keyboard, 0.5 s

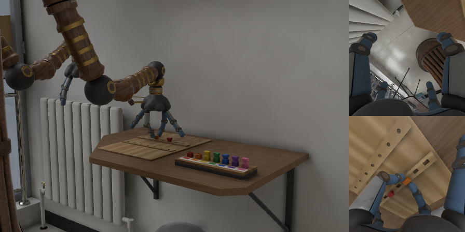R -83 391 1828, -1 100 0, 62 0 79, 21, tips 0 -20 179, 146 0 158, 0 20 179, -146 0 158. L -455 257 1986, 0 100 0, 88 0 -48, 195, tips 0 110 179, 110 0 179, 0 -110 179, -110 0 179. Camera 432, 0 17 99, 100 0 0

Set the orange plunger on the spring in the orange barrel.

R> f2 x21 thumb 0 4 -1 index -2 0 1 middle 0 -4 -1 ring 1 0 1
